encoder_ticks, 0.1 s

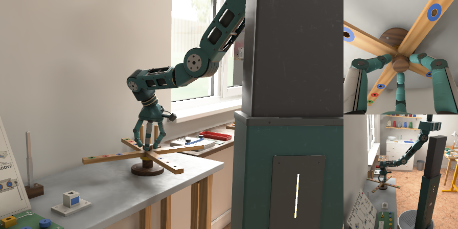R joints -51 29 54 -29 -97 -65, 379 322 100, -7 13 -99, -44 88 15, 45, tips 0 -31 152, 26 15 153, -27 15 152. Torso joints 811. Base. Camera -856 327 412, 98 -8 -16, -8 -100 1
1463,2382,2658,1723,948,1306,45,0,-31,152,26,15,153,-27,15,152,811,0,0,2048

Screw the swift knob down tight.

1455,2329,2749,1683,1088,1003,44,0,-31,153,26,15,153,-27,15,152,811,0,0,2048
